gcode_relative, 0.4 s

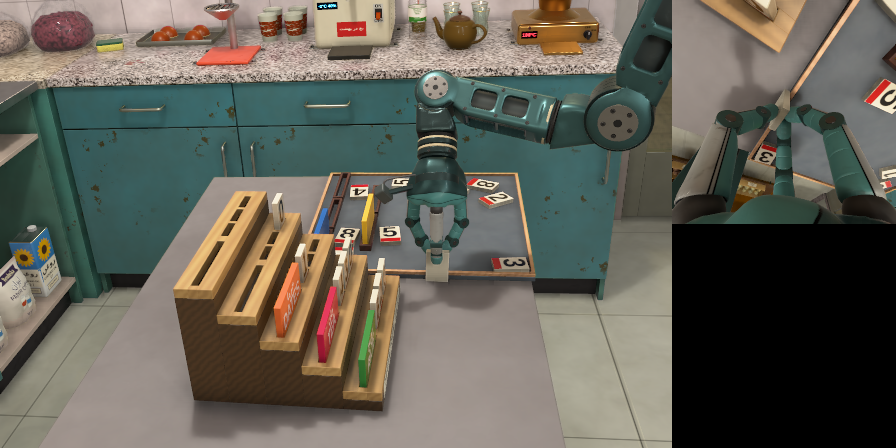R 424 57 55, 0 0 -100, 22 -98 0, 7, tips 0 -16 153, 8 5 150, -8 5 151. Base. Camera 179 1066 644, 34 -82 -46, -93 -35 -6

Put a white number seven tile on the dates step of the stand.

G91 G1 X4.2 Y2.4 Z35.4 A-1.0 B-4.1 C4.9 S0.0
M100 (index) 0.9 -0.2 0.7
M100 (middle) -0.9 -0.6 0.6
